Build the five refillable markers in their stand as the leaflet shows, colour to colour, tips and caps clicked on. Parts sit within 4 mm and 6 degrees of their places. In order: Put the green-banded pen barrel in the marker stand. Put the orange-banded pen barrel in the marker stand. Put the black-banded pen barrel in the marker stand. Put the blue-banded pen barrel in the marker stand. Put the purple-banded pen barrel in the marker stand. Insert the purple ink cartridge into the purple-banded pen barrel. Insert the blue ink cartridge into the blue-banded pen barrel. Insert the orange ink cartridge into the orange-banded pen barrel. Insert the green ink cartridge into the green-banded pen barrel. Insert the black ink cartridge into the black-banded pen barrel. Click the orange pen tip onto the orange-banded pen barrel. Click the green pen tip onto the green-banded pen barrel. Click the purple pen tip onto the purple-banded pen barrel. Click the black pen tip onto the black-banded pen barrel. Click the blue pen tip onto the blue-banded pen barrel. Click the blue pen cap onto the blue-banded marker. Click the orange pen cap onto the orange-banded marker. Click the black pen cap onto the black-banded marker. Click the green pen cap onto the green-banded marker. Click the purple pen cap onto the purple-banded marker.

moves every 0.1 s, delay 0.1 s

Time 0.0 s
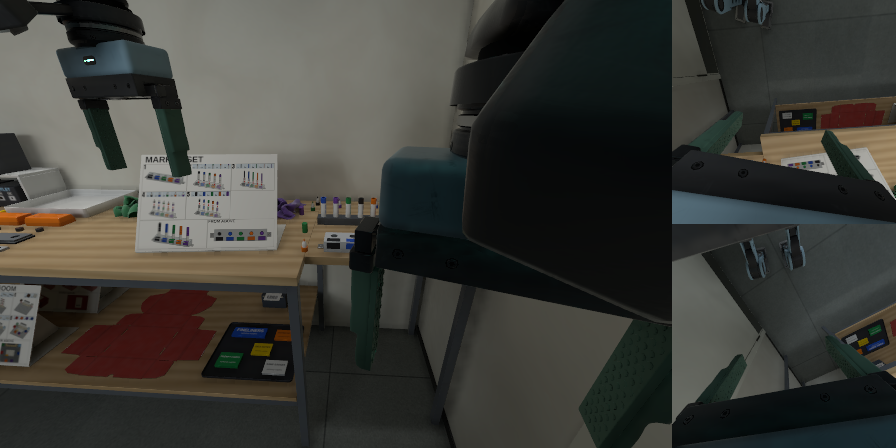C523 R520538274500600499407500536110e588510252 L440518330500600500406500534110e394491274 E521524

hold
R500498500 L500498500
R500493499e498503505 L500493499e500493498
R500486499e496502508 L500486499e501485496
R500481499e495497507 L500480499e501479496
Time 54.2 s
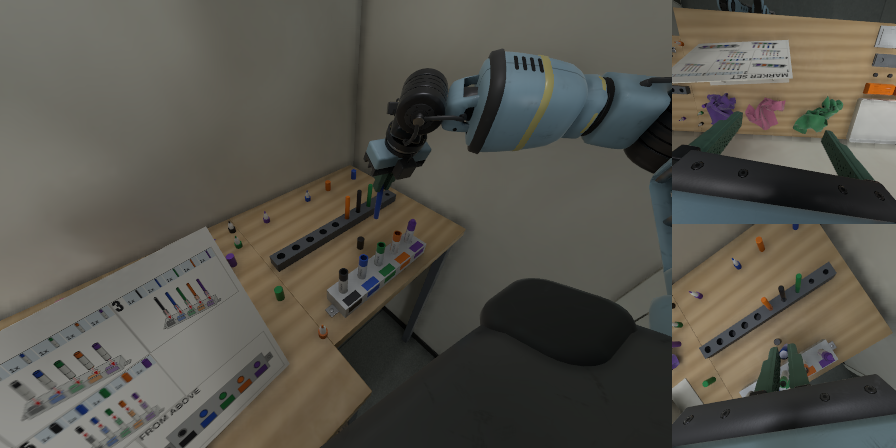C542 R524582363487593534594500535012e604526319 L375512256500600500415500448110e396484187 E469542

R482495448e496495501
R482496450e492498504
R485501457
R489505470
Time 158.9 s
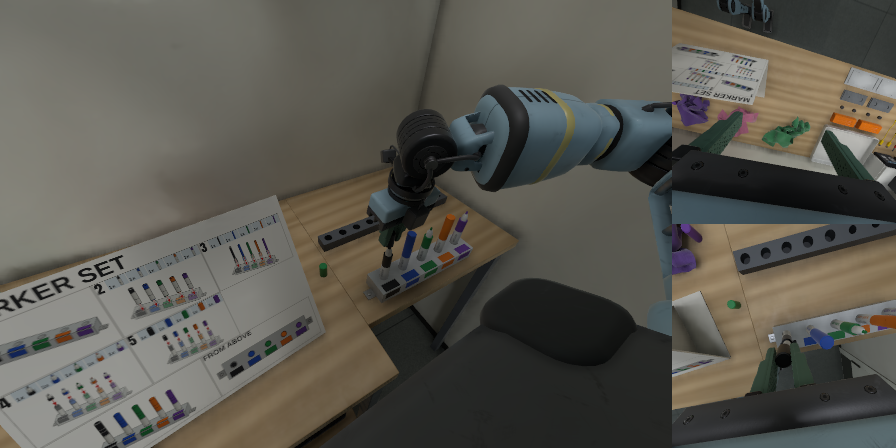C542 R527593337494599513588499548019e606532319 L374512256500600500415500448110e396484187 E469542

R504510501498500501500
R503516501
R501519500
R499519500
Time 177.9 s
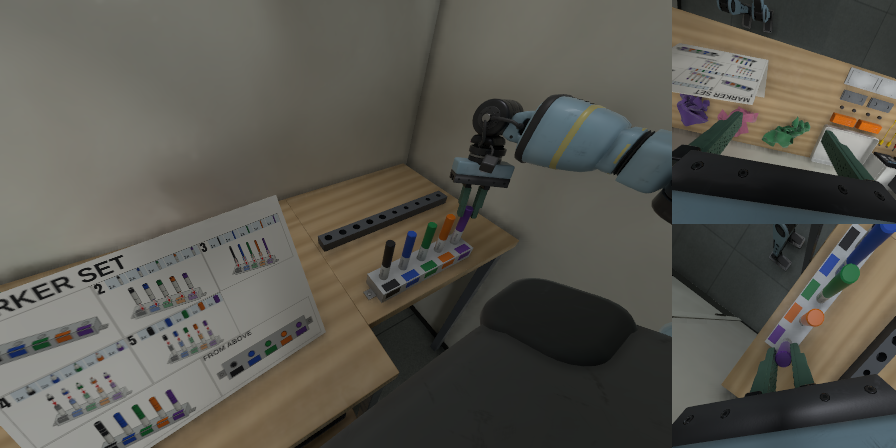C542 R579600364495596473402500520019e618543311 L375512256500600500415500448110e396484187 E469542

hold
R500501500500500500517
hold
hold
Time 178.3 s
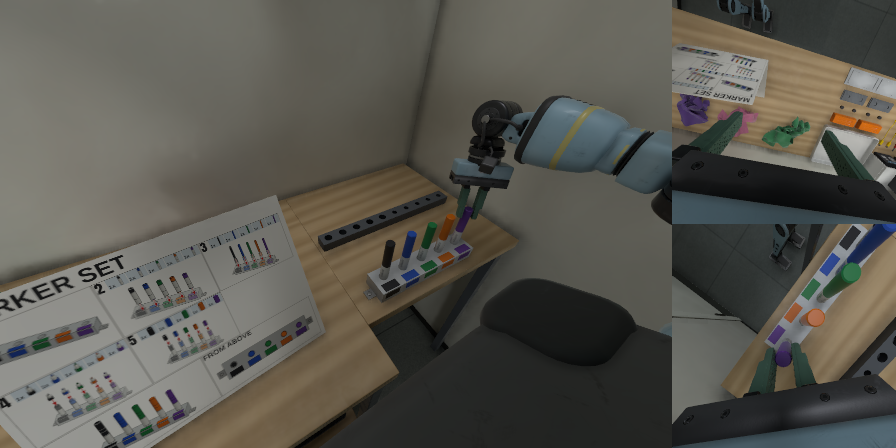C542 R579600364495596473402500520036e618543311 L375512256500600500415500448110e396484187 E469542

hold
R500498500
R500488500
R500475500
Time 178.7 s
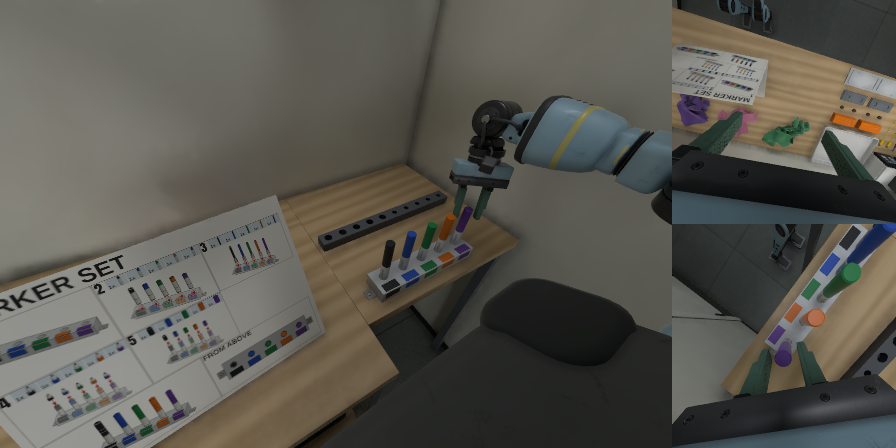C542 R579598364495596473402500520036e618543311 L374512256500600500415500448110e396484187 E469542

R498461497
R496453492
R490455483
R485464475
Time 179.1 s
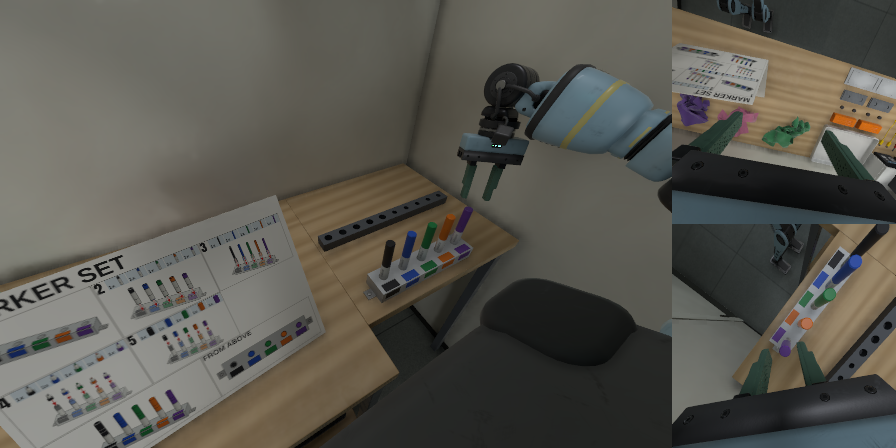C542 R577580361495596474402500520036e619540310 L374512256500600500415500448110e396484187 E469542

R485478474
R488490478
R493497487
hold
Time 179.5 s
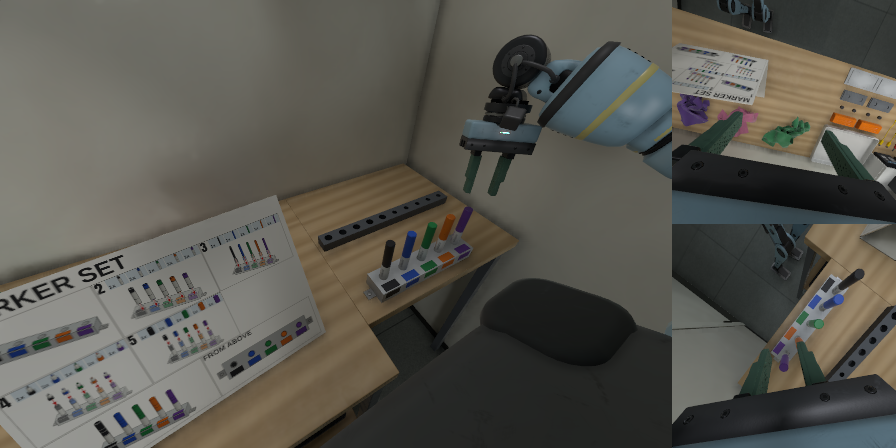C542 R572574352495596474402500520036e621540308 L375512256500600500415500448110e396484187 E469542

hold
hold
hold
hold
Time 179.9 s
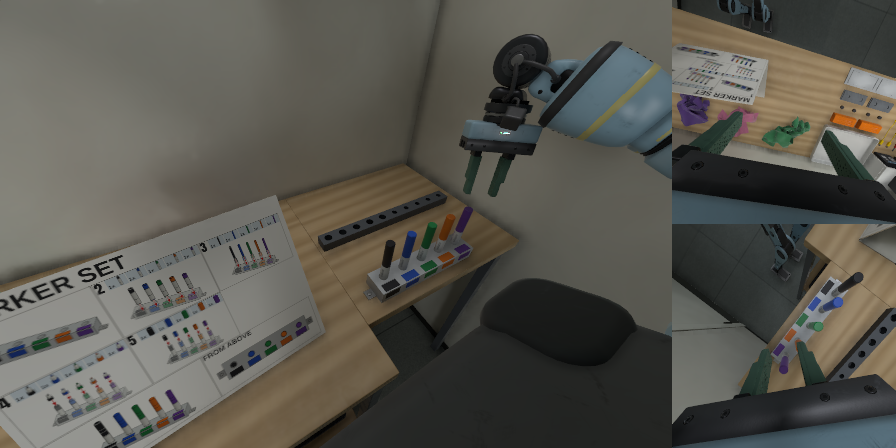C542 R572574352495596473402500520036e621540308 L375512256500600500415500448110e396484187 E469542

hold
hold
hold
hold
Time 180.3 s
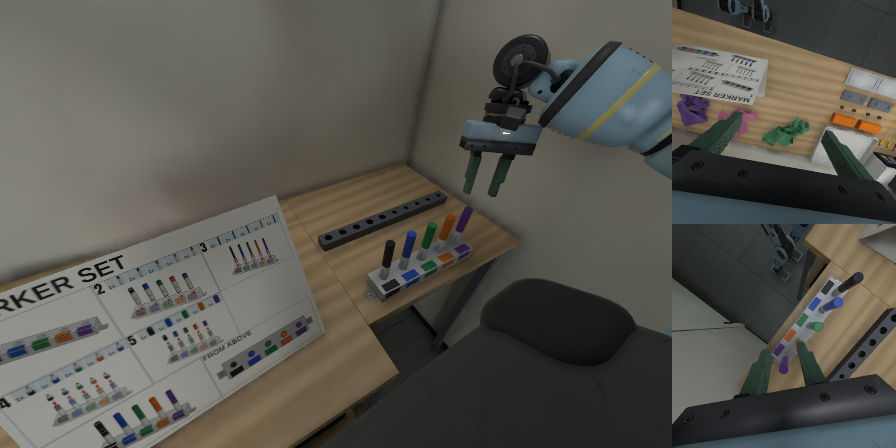C542 R572574352495596473402500520036e621540308 L375512256500600500415500448110e396484187 E469542

hold
hold
hold
hold
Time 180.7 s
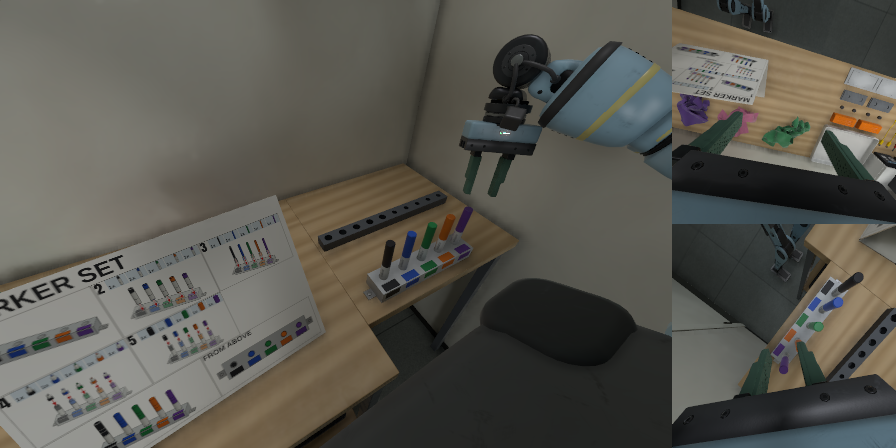C542 R572574352495596473402500520036e621540308 L375512256500600500415500448110e396484187 E469542

done
